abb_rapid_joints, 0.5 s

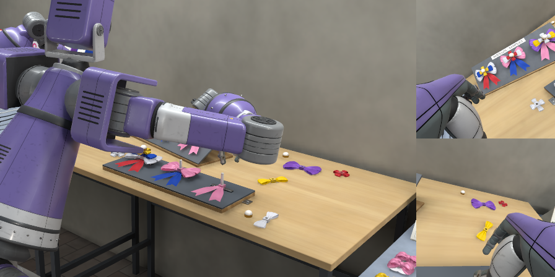R joints 104 65 -79 132 44 -82 99, 491 -203 103, 10 20 -97, 90 -43 0, 17, tips 15 24 124, 15 69 125, 6 44 74, -10 41 66. L joints 27 72 43 129 80 -99 26, 388 381 250, 0 0 -100, -100 0 0, 96, tips 15 12 123, 21 -106 124, 4 -106 125, -13 -107 122. Torso joints 367. Base. Camera -792 -1108 690, 75 58 -32, 62 -79 3
T_ROB_R: MoveAbsJ [103.5,64.8,-79.0,132.0,43.5,-82.1,98.7], vmax, fine, tool0;
T_ROB_R: g_MoveTo 17.2;
T_ROB_R: Set_thumb [14.9,24.1,124.4];
T_ROB_R: Set_index [15.3,68.8,125.3];
T_ROB_R: Set_middle [6.4,43.7,74.2];
T_ROB_R: Set_ring [-10.0,40.6,65.5];
T_ROB_L: MoveAbsJ [27.0,71.9,43.3,129.0,80.0,-99.1,26.1], vmax, fine, tool0;
T_ROB_L: g_MoveTo 96.0;
T_ROB_L: Set_thumb [15.0,12.0,123.1];
T_ROB_L: Set_index [21.1,-105.7,124.2];
T_ROB_L: Set_middle [4.0,-106.2,125.3];
T_ROB_L: Set_ring [-12.6,-106.9,121.5];
Set_torso [366.9];
Set_base [0.0,0.0,0.0];

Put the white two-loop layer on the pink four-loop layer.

T_ROB_R: MoveAbsJ [99.4,79.8,-80.3,132.4,41.8,-86.1,103.0], vmax, fine, tool0;
T_ROB_R: g_MoveTo 16.8;
T_ROB_R: Set_thumb [15.6,24.2,124.4];
T_ROB_R: Set_index [15.1,68.1,125.3];
T_ROB_R: Set_middle [6.3,43.6,73.5];
T_ROB_R: Set_ring [-10.0,40.5,65.2];
T_ROB_L: MoveAbsJ [27.1,72.0,43.3,129.0,80.1,-99.2,26.1], vmax, fine, tool0;
Set_torso [365.9];
Set_base [0.0,0.1,0.0];
